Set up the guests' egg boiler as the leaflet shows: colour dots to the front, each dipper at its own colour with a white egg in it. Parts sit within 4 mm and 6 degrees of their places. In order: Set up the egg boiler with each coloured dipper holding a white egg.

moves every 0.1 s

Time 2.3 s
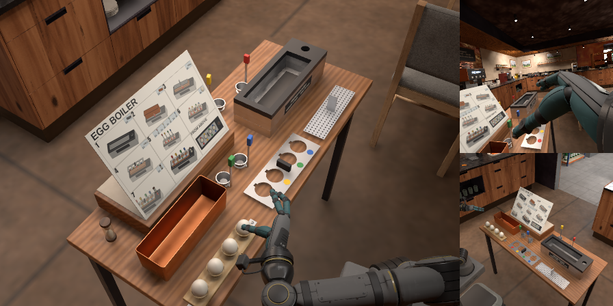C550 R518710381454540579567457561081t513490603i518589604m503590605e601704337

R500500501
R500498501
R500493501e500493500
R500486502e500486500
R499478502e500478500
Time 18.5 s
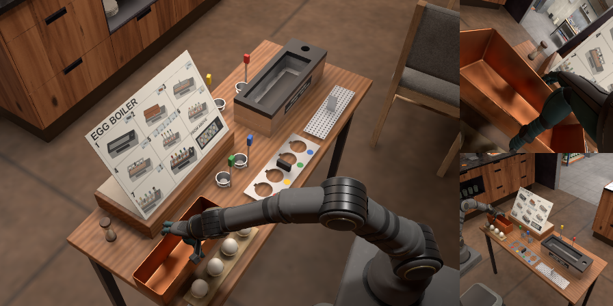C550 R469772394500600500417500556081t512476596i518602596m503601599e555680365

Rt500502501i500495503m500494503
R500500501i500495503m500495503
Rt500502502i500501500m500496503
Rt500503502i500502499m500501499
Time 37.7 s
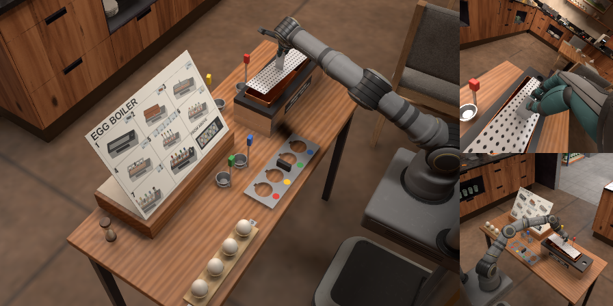C550 R546738555476596517556500583000t513532605i518544605m503543606e591694460

hold
R501498500
hold
hold
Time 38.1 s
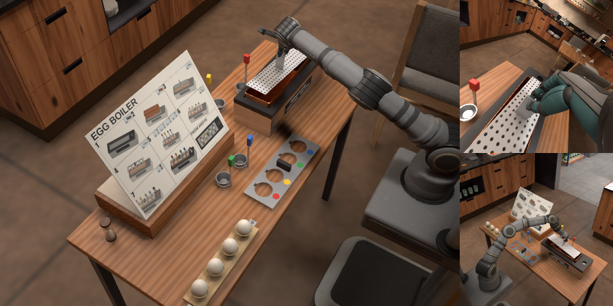C550 R546738555476596517556500583000t513532605i518544605m503543606e591694460

hold
R501500500501498499500
R501502500501496499500
R501507500502495499500
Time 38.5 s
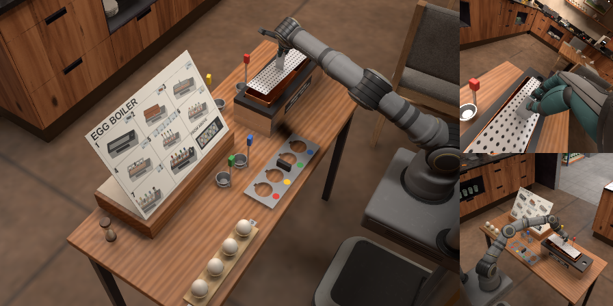C550 R546738555477596517555499584000t513532605i518544605m503543606e591694460

R501512500501495499500
R501515500
R500515500
R501511500
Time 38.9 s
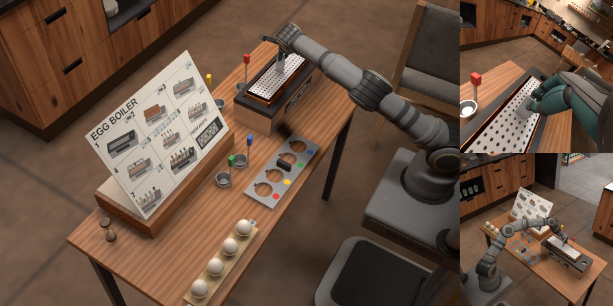C550 R546743555477596517551497586000t513532605i518544605m503543606e590694458

R500505500
hold
hold
hold
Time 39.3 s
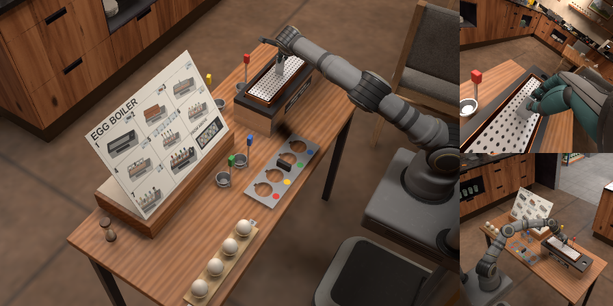C550 R546744555477596517551497586000t513532605i518544605m503543606e590694458

R501506500501500500500
R501515501
R501526501502500499500
R500534501
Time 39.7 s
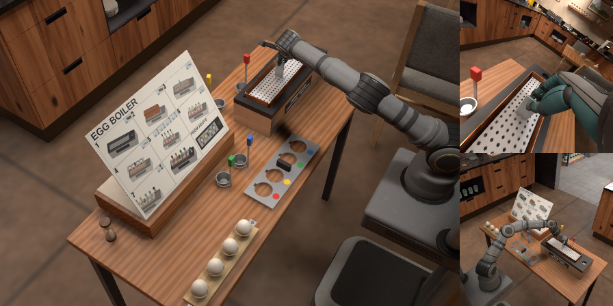C550 R546748555477596518551496586000t513532605i518544605m503543606e589696458

R500537500
R500536500
R501528500
R501520500
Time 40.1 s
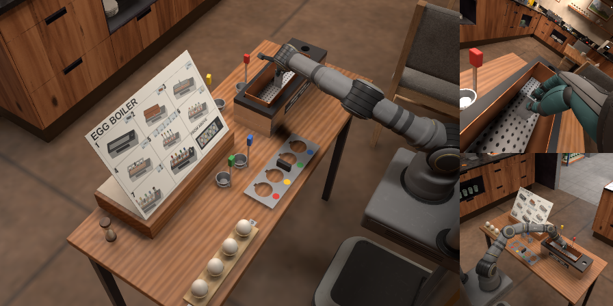C550 R546760555478596519551495586000t513532605i518544605m503543606e586700458

R501511500
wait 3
Rt499509497i499495498m501496498
Rt500503499i500498499m500499499
Rt500499500i500501500m500501500
Rt500499500i500501500m500501500
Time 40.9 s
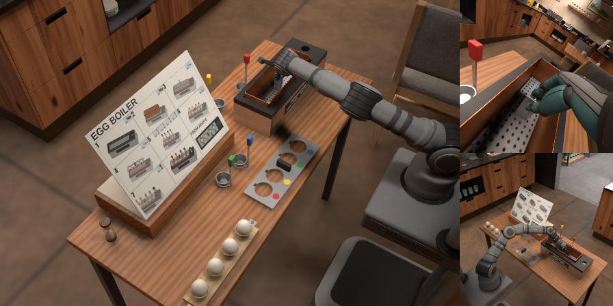C550 R546763555478596519551495586002t513530605i518545605m503545606e586702458

Rt500498500i500502500m500502500
R500500500t500498500i500502500m500502500
Rt500495500i500506500m500507500
R500499500i500506500m500508500
R500492500
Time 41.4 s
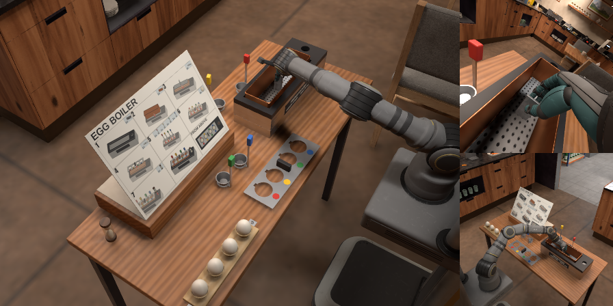C550 R546763555478596519551495586013t513526605i518551605m503552606e586702458

R500483499t500500499i500501500m501502499
R500471494t500496499i500506500m501505499
R501464485500501501500t500494500i500507500m500507500
R501467468m500506500
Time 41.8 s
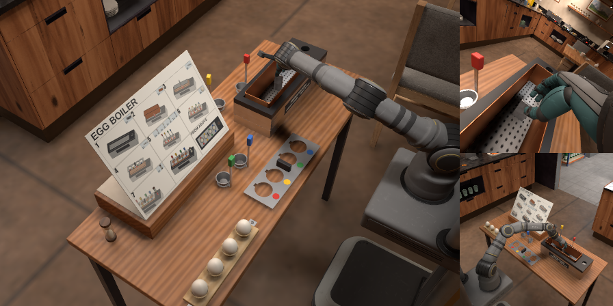C550 R546754552477596519551495586024t512522604i518557605m503558605e587698456

R502476452500502502500
R501488440500502502500t500498500
R501498435500502502500
R502506434500502502500
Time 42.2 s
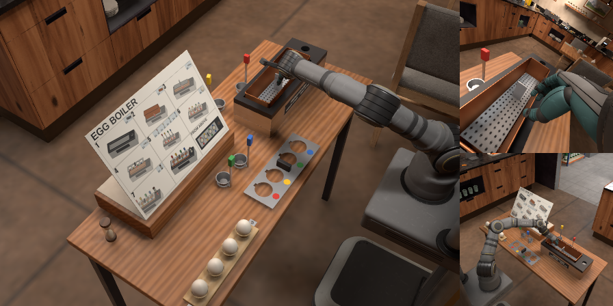C550 R546750533475595520553496585028t512519604i518559605m503559605e589689440

R502511434500502502500
R502514434500502502500
R502515435499503502500
R502517435
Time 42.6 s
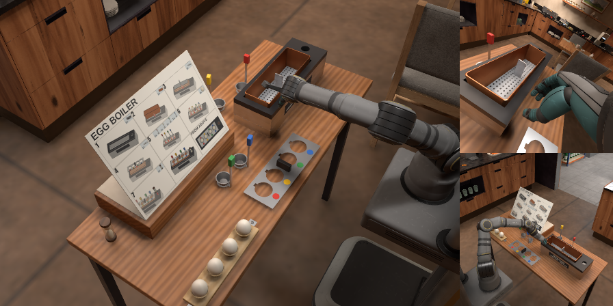C550 R546754511473594520555498583028t512519604i518559605m503559605e594686423

R501519436500503502500
R501522437
R501524438500502502500
R501527441500502502500
